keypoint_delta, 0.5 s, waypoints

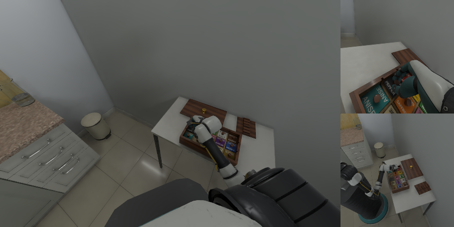R 147 621 444, -19 98 6, -1 -6 100, 9, tips 15 34 124, 23 57 125, 7 59 125, -10 42 56, -22 42 51. Base. Camera 699, 0 74 68, 100 0 0

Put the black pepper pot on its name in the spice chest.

R500507500500499505500500496t500499500i500501500m500501500r500500500l501500500 B500500500
